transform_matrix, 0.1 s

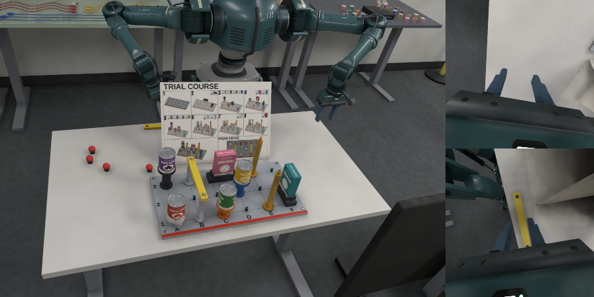R 197 -349 103, 1 41 -91, 100 -4 0, 33. L 402 254 140, -1 0 -100, 1 -100 0, 52. Base. Camera 1367 -590 934, -70 31 -65, 30 95 12
right matrix: 0.039 0.999 0.012 0.197 0.910 -0.040 0.412 -0.349 0.412 -0.005 -0.911 0.103; gripper: 0.033
left matrix: 1.000 0.013 -0.006 0.402 0.013 -1.000 0.002 0.254 -0.006 -0.002 -1.000 0.140; gripper: 0.052
base: 0.000 0.000 0.000

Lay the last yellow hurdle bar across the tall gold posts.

right matrix: 0.039 0.999 0.017 0.197 0.912 -0.043 0.408 -0.349 0.408 0.000 -0.913 0.061
